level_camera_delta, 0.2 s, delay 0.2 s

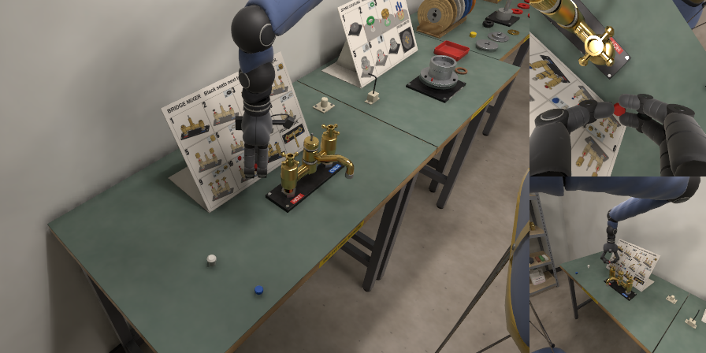R -22 712 785, -1 100 -1, -4 -1 -100, 6, tips 0 -17 158, 15 10 160, -15 14 161. Camera 844, 0 69 73, 100 0 0

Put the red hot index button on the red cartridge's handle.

R565458530501503499494t500507497i500496498m500492497
